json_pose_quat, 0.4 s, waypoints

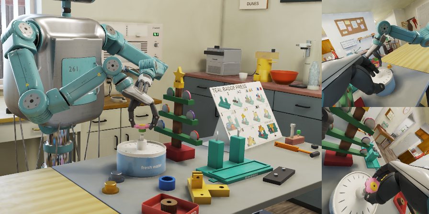R 507 -99 162, 1 0 -100, 93 36 1, 48, tips 16 15 124, 22 77 125, 4 78 125. L 382 32 207, -3 -54 -84, -73 59 -35, 33, tips 16 -23 124, 22 -71 125, 4 -71 125. Base. Camera 1276 -1241 488, -51 84 -19, 85 53 3
{"right": {"position": [0.507, -0.099, 0.162], "rotation": [0.004, 0.567, 0.824, 0.005], "gripper": 0.048, "thumb": [0.016, 0.015, 0.124], "index": [0.022, 0.077, 0.125], "middle": [0.004, 0.078, 0.125]}, "left": {"position": [0.382, 0.032, 0.207], "rotation": [0.126, 0.376, -0.883, 0.253], "gripper": 0.033, "thumb": [0.016, -0.023, 0.124], "index": [0.022, -0.071, 0.125], "middle": [0.004, -0.071, 0.125]}, "base": [0.000, 0.000, 0.000]}

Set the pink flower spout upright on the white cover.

{"right": {"position": [0.506, -0.098, 0.147], "rotation": [0.004, 0.567, 0.824, 0.003], "gripper": 0.033, "thumb": [0.016, 0.035, 0.121], "index": [0.021, 0.065, 0.123], "middle": [0.005, 0.070, 0.124]}, "left": {"thumb": [0.015, -0.023, 0.124]}}
